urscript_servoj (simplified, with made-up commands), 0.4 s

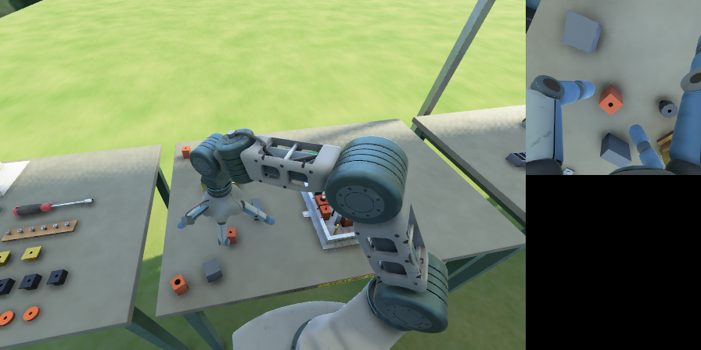R joints 68 -119 26 85 0 69 59, 393 176 79, 0 0 -100, 99 -15 0, 72, tips 0 -46 157, 124 0 138, 0 46 157, -124 0 138. Torso joints 529. Base. Camera 19 147 653, 69 -14 -71, -20 -98 0
servoj([1.1947, -2.0753, 0.4537, 1.4874, -0.0018, 1.1982, 1.0305])
rq_move(140)
set_thumb([0.000, -0.046, 0.157])
set_index([0.124, 0.000, 0.138])
set_middle([0.000, 0.046, 0.157])
set_ring([-0.124, 0.000, 0.138])
set_torso([0.529])
set_base([0.000, 0.000, 0.0000])

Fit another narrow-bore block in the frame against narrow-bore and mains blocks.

servoj([1.1995, -2.0775, 0.4884, 1.5156, -0.0020, 1.1349, 1.0375])
rq_move(180)
set_thumb([0.000, -0.032, 0.157])
set_middle([0.000, 0.032, 0.157])
set_ring([-0.124, 0.000, 0.139])
set_base([0.000, 0.000, -0.0002])
